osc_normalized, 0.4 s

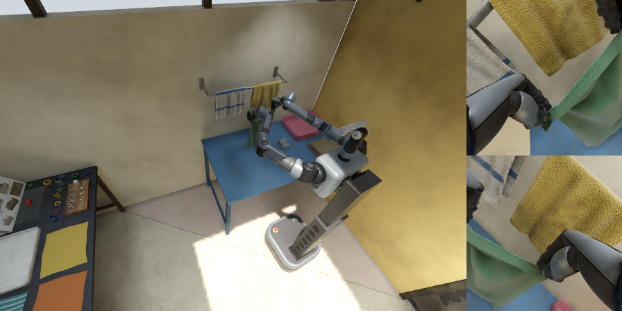R 800 -93 429, 17 2 -99, 98 8 17, 0, tips 15 38 124, 24 49 125, 6 50 126, -13 47 121. L 799 111 387, 17 -2 -98, -98 10 -17, 0, tips 15 -36 123, 24 -52 125, 6 -51 125, -13 -47 121. Base. Camera -289 944 1469, 56 -34 -75, -48 -88 5

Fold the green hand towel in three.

[-0.008, 0.000, -0.015, 0.000, 0.000, 0.000, 1.00, 0.000, 0.000, 0.000, 0.000, 0.000, 0.000, 0.000, 0.000, 0.000, 0.000, 0.000, 0.000, -0.006, 0.000, -0.012, 0.000, 0.000, 0.000, 1.00, 0.000, 0.000, 0.000, 0.000, 0.000, 0.000, 0.000, 0.000, 0.000, 0.000, 0.000, 0.000, 0.000, 0.000, 0.000]
